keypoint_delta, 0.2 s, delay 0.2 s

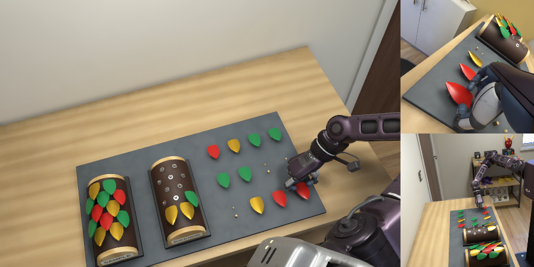R 190 939 442, 2 99 -16, -96 -2 -27, 16, tips 14 19 91, 14 57 92, 5 37 56, -8 34 51, -18 33 46. Base. Camera 961, -7 83 55, 100 8 0

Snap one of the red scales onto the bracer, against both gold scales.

R438455492487500494516501502t499502499i501495498m500500498r499501498l500501499 B500500500
